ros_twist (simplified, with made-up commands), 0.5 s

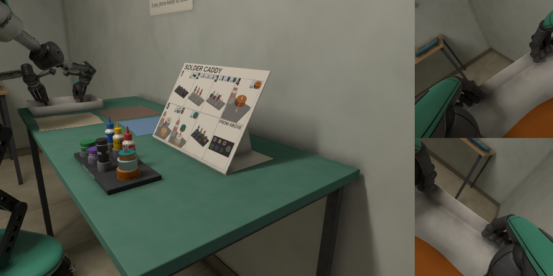R 631 -50 34, 4 17 -99, 56 81 16, 72, tips 15 4 124, 21 90 125, 4 90 125, -13 91 122, -27 90 109. L 505 52 34, 25 -5 -97, -71 -68 -15, 71, tips 15 -3 125, 21 -90 126, 4 -89 125, -13 -91 122, -27 -90 109. Base. Camera -768 -1176 334, 92 25 -30, 26 -97 0

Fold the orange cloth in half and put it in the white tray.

right_twist: {linear: {x: 0.001, y: 0.001, z: -0.020}, angular: {x: 0.00, y: 0.00, z: 0.00}}
right_gripper: {position: 0.072}
right_thumb: {thumb_x: 0.000, thumb_y: 0.000, thumb_z: 0.000}
right_index: {index_x: 0.000, index_y: 0.000, index_z: 0.000}
right_middle: {middle_x: 0.000, middle_y: 0.000, middle_z: 0.000}
right_ring: {ring_x: 0.000, ring_y: 0.000, ring_z: 0.000}
right_little: {little_x: 0.000, little_y: 0.000, little_z: 0.000}
left_twist: {linear: {x: 0.002, y: 0.003, z: -0.020}, angular: {x: 0.00, y: 0.00, z: 0.00}}
left_gripper: {position: 0.072}
left_thumb: {thumb_x: 0.000, thumb_y: 0.000, thumb_z: 0.000}
left_index: {index_x: 0.000, index_y: 0.000, index_z: 0.000}
left_middle: {middle_x: 0.000, middle_y: -0.002, middle_z: 0.000}
left_ring: {ring_x: 0.000, ring_y: 0.000, ring_z: 0.000}
left_little: {little_x: 0.000, little_y: 0.000, little_z: 0.000}
cmd_vel: {linear: {x: 0.000, y: 0.000}, angular: {z: 0.000}}
